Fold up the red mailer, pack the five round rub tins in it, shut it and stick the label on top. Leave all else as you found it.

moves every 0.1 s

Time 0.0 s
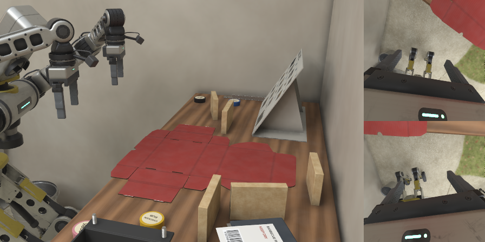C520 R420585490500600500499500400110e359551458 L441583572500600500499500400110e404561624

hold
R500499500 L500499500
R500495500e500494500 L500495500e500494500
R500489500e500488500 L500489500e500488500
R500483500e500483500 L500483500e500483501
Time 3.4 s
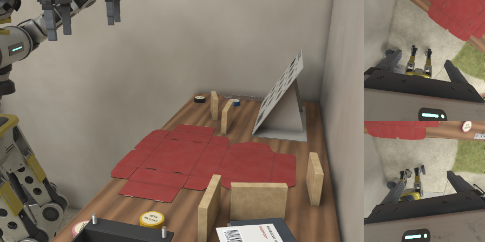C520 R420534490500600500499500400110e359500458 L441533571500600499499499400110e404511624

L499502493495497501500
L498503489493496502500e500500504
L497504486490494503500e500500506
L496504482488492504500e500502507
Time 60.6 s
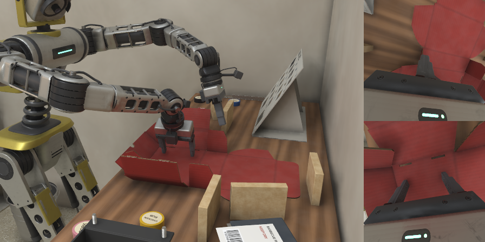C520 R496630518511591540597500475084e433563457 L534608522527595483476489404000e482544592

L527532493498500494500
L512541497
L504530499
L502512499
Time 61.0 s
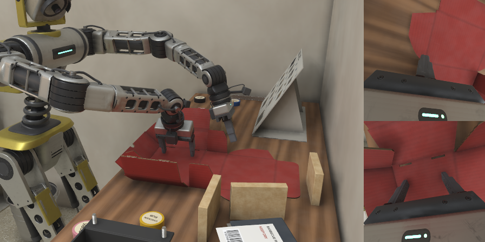C520 R496630518511591540597500475084e433563457 L541621520532593481475489404000e481553586

hold
hold
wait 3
L502502500
hold
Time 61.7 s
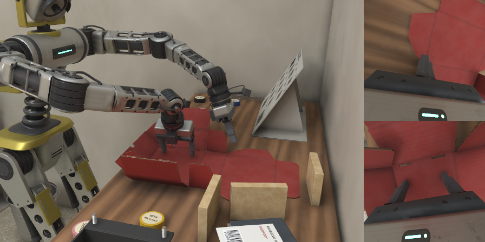C520 R496630518511591540597500475084e433563457 L541621520532593481475489404000e481553586

hold
hold
L496502500
L492502501500501500500
L492500502
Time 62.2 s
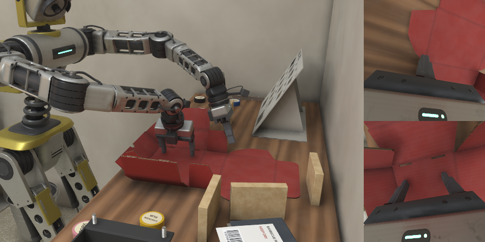C520 R496630518511591540597500475084e433563457 L539622520532593481475489404000e481553587

L493497502
L492495503
L490494503
L487493504
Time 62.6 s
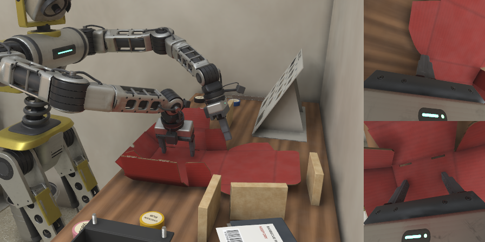C520 R496630518511591540597500475084e433563457 L536619521533593481474489404000e482550591

L484492504
L482492505e500484512
L480493505
L477496505
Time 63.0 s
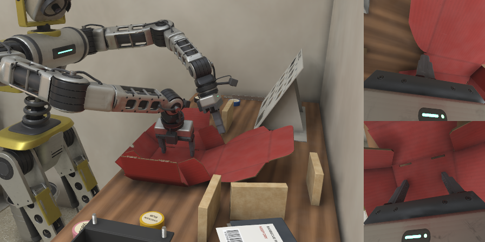C520 R496630519511591540597500475084e433562457 L531614523534592480474489404000e482543596

L476499506
L475503506
L475506507
L476509507
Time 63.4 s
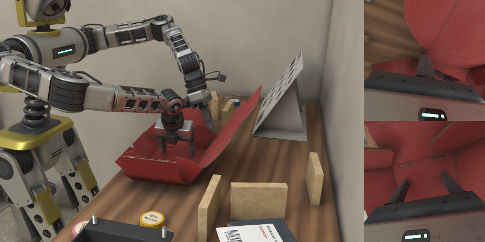C520 R496630519511591540597500475084e433563457 L521611525534592480474489404000e482540602

L478512507
L482514506
L487516504
L494514503
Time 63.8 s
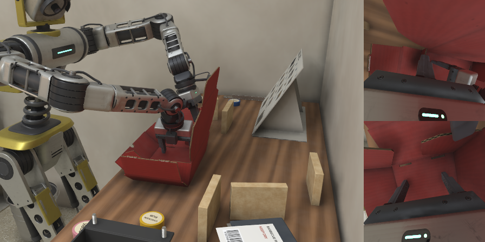C520 R496630519511591540597500475084e433563457 L514613527533592480474488404000e482539605

L498513502
hold
hold
hold
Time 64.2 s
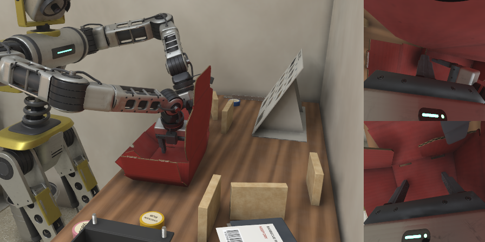C520 R496630519511591540597500475084e433563457 L513613527533592480474488404000e482539605

R493502482
R486491464497500501500 L503511501
R482477456495500501500e480478471
R479467464493500502503 Le500500496
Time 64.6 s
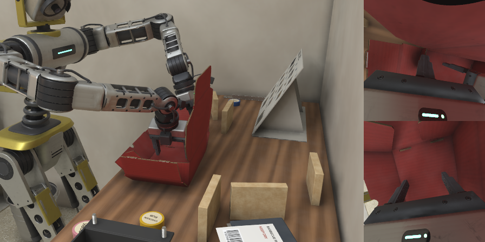C520 R491625507510592537597500475084e427558449 L513613527532593480474489404000e482539605

R475465470489500503500
R472464473487500504500
R470467471486500504500
R469472466486500504500
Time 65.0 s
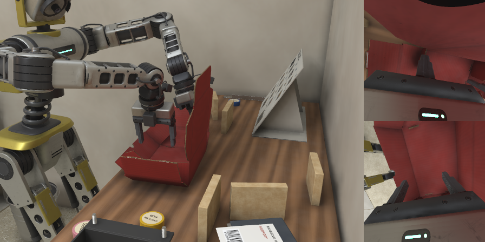C520 R479610495506598520597499475087e419546441 L513613527532593480474488404000e481538604

R468481460486500505500
R469492458487500505503e476486486
R479514467491500503500e482497489
R491531478494500502500
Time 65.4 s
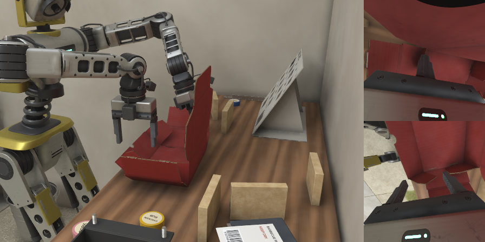C520 R467607479502600503597499475090e409540435 L513613527532593480474488404000e481538604

R498526489
hold
hold
R501501500
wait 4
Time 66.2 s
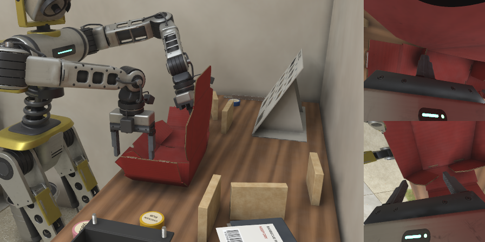C520 R466614476501600500597500475090e409543435 L513613527532593480474488404000e481538604

R502502499
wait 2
R502501500
hold
R503501500500500500497
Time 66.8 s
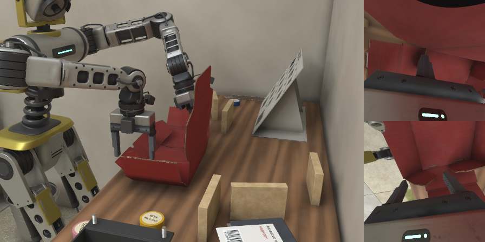C520 R466614476501600500597500475090e409543435 L513613527532593480474488404000e481538604

R508499497
R514497495500500501497
R517497495
R518498496500500500496
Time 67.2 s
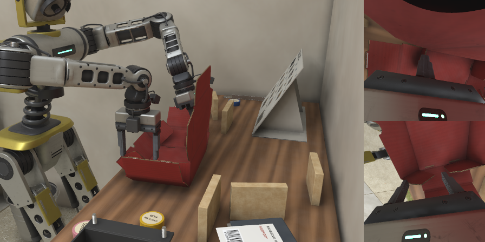C520 R471613475500600500597500475084e412543436 L513613527532593480474488404000e481538604

R517500497
R517502497500500500497
R518504496
R519506496
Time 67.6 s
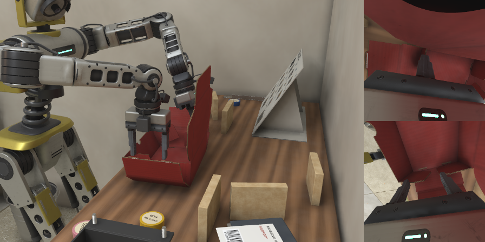C520 R477612474499600501597501475078e416544439 L513613527532593480474488404000e481538604

R518508496
R517510496e509503507
R512511497e506502505
R507513498
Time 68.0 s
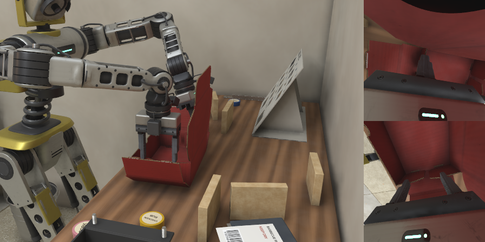C520 R484614472499600501597501475077e420545442 L513613527532593480474488404000e481538604

R503514499
R502517499
hold
hold
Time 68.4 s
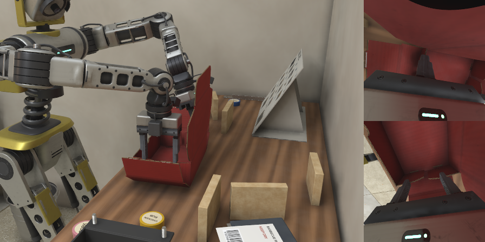C520 R484614472500600500597500475075e421545443 L513613527533592480474488404000e481538604

L502492501502500501514
L501473503502500502523
L492461509502500504500
L482465520504499507507
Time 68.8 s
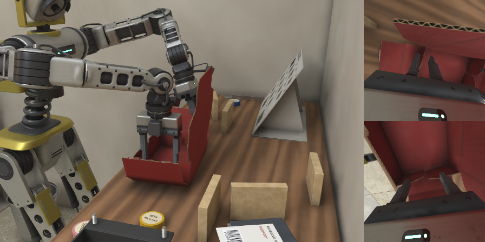C520 R484614472501600500597499475076e420545442 L511603530530594482475490404023e480533607

L481473529505499509500
L486481536504500511500e492489531
L496492542502501513500
L505503546501501513500
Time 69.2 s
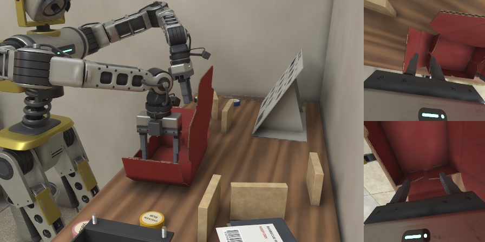C520 R484614472501600500597499475076e420545442 L504594545516598486476490403030e477529620

L510509547500501512500
L510512544500501512500
L509522536501501510500e495514521
L507534526501501507500e498514512
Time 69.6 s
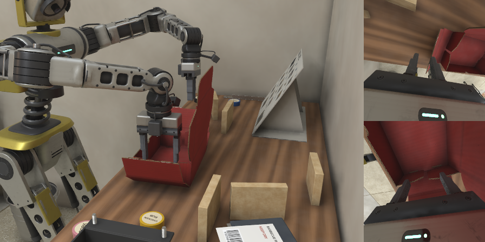C520 R484614472501600500597499475076e420545442 L508599563500599486476486404030e474536633

L504544513e501516505
L503545503500500502500e504516498
L502530499e503512498
hold
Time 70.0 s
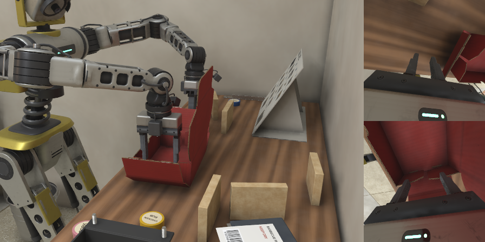C520 R484614472501600500597499475076e420545442 L508615567496599486476486404030e475542634

hold
L502501499
hold
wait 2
L503502498
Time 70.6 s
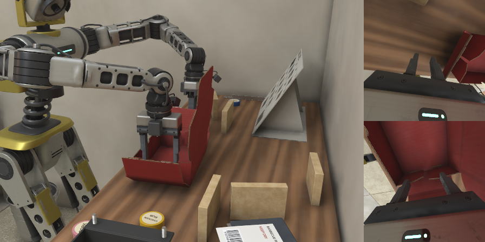C520 R485614472501600500597499475076e420545442 L508616567496599486476486404030e475542634

hold
hold
hold
L499499487498500500510
L496496476496500501524
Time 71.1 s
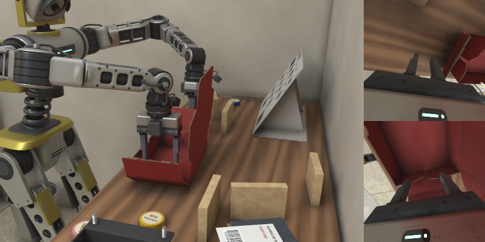C520 R485614472501600500597499475076e420545442 L508615565497599485476484404030e476543633

L495493472496500502500
L496493475496500501512
L497495477495499496500
L498498477493498492500e500495498
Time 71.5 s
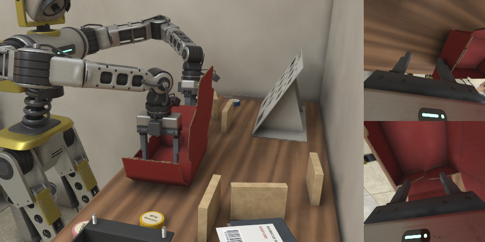C520 R485614472501600500597499475076e420545442 L506612554498598478477478405066e477542629

L499500474492497491500
L499502471493497491500
L499505471493497491500
L499507474493496490500
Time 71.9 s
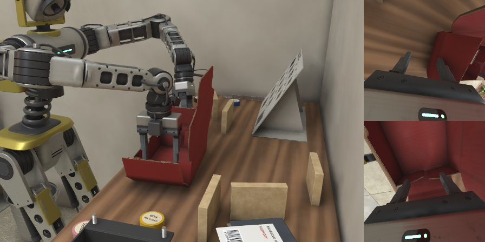C520 R485614472501600500597499475076e420545442 L504612543513594468477471407066e478541627

L499508477495496490500
L500509478498497490484
L500508473503497489500e507494467
L500510470510497489491
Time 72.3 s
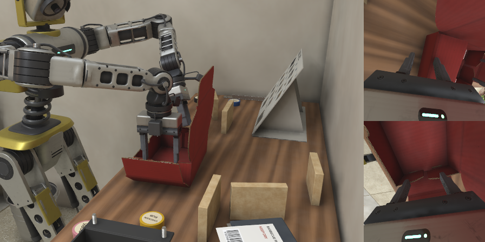C520 R485614472502600499597498475076e420545442 L504613534530589466478472407049e480540620

L498514469512499490500
L500518477513499491500
L504518491512499491500
L506519497510499492494
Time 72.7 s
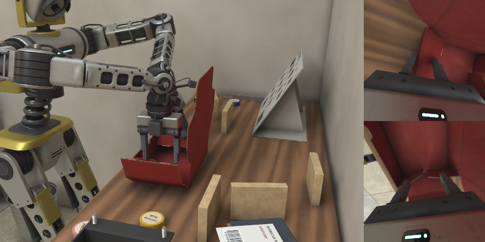C520 R485614473501600500597499475076e420545442 L503618525543588481476490403043e482539601

L505521501508500495500
L504520503506500498496
L503519503e500505492
L503517504502500500495e500505495
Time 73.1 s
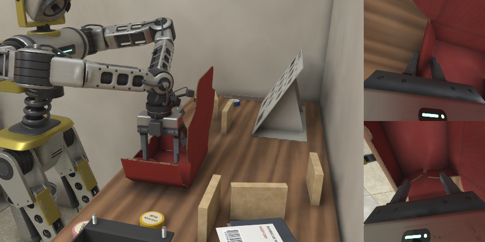C520 R485614473501600500597499475076e420545442 L504625525547587488476499403033e482542595

L503512504e501506501
L504509508501499501484e501503504
L504508510e501502506
L504509511503499501490
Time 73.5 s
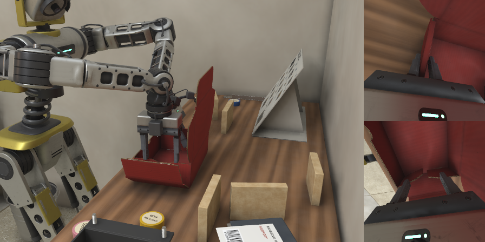C520 R485614473501600500597499475076e420545443 L504626526547587485475496403019e482543597

L504510509504499500490
L504511509504499500491
L504513507504499501492
L503515506504498501494
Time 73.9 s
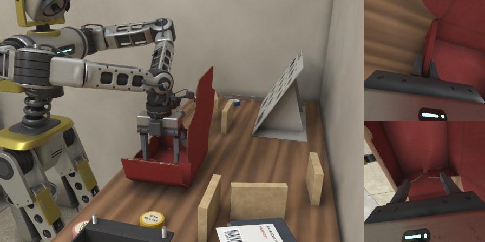C520 R485614473501600500597499475076e420545443 L504626527548587485475497403010e482543597

L503518505503499501495
L503519505502499502495
L503520505502499502495
hold
hold
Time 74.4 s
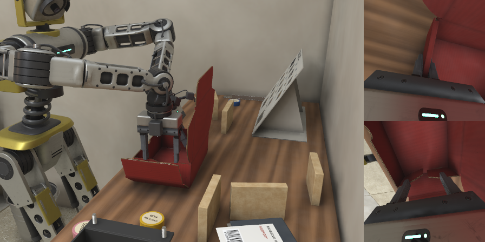C520 R485614473501600501597499475076e421545443 L504627527548587487475499403010e482544596

hold
hold
L502523504501498502508
L502527504
L503528504
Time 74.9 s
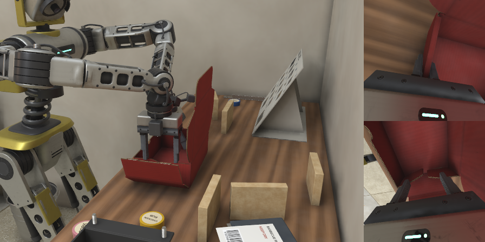C520 R485614473501600500597499475076e421545443 L504629527546588487475499403010e482545596

L505527504
R499517498 L505528504
L505529504
hold
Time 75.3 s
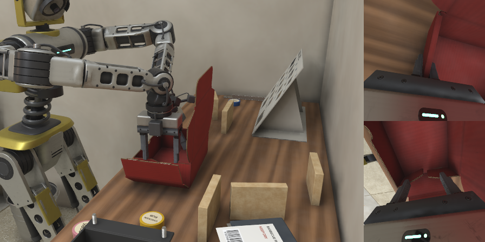C520 R485614473501600500597499475076e421545443 L504630527544589488475499403010e482545596

hold
R504503498500500501500 L504503498500500500500
hold
L505503498499500498500
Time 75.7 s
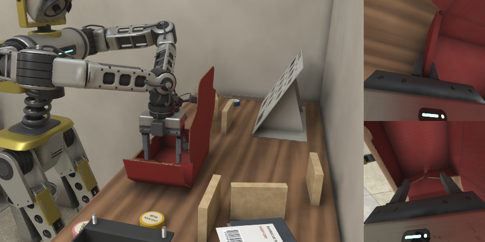C520 R486614472501600500597500475077e421545443 L504629527543590488475499403010e482545597

hold
hold
R499488500 L501507500
R498473500500502500495 L501510500
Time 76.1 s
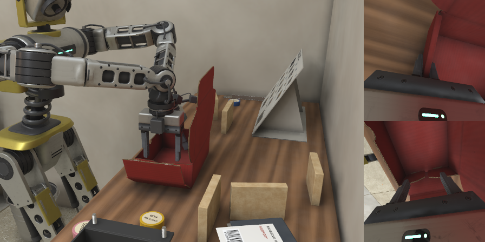C520 R486610472500600500597500475078e421545443 L504629527543590488475499403010e482545596

R496471497500513500500 L501512501
R493482494500525500492e490488494 L501513501
R492488492500530501500e489488494 L500514501
R491488492500531501494
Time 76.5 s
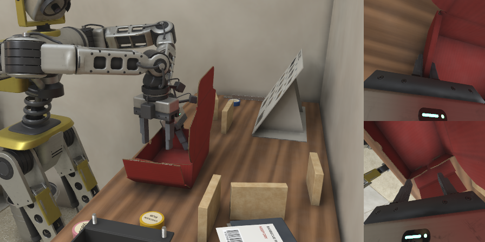C520 R482602470501600500582500443060e417539441 L504630527543590488475499403010e482545596

R491489491501531501500
R492490487501531501492
R494495477502531501500
R496498468504531501492
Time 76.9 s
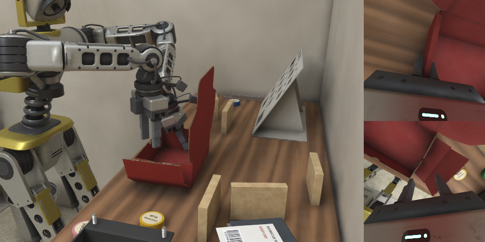C520 R478598462500600502548502412044e412537437 L504630527543590488475499403010e482545596

R496501460505531502500e484501490
R497502458505531502493
R498502457505531501500
R498505457505530501493
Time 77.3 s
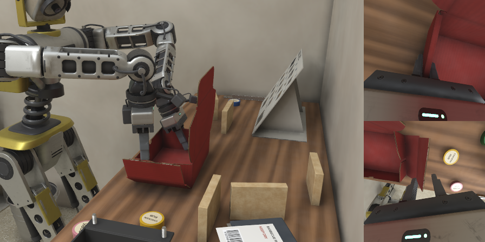C520 R477598445501599510503510401030e405539433 L504630527543590488475499403010e482546597

R499514461504528501500
R499526467504523501500
R500542480502514501500e500515498
R501549492
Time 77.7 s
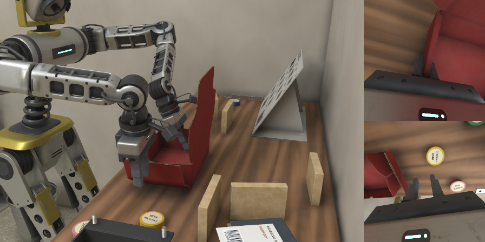C520 R476611433503599514475514404030e403544431 L504630527543590488475499403010e482546597

R502534500
R501513500500500500500
hold
hold
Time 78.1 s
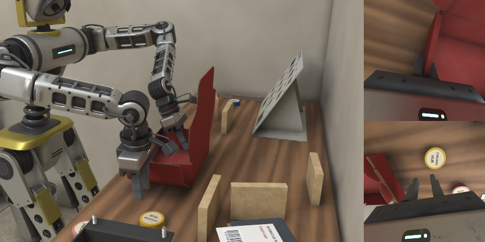C520 R476616433503599514475514404030e404548431 L504630527543590488475499403010e482546597

R506497511502500499510
R511492521503500499524
R511490525504499499500
R508492523505500498512
